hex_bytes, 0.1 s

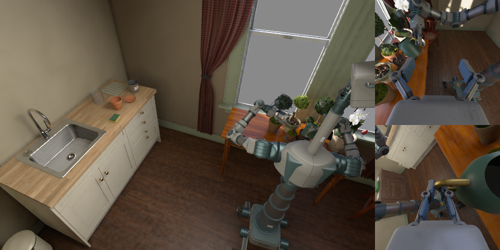R 982 1193 1189, -80 55 23, 57 59 57, 12. L 729 1065 1189, 86 32 -41, -42 -1 -91, 96. Base. Camera 1515, -1 69 73, 100 1 0

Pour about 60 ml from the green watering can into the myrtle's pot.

800800800800800800FF5800800800800800800000800800800
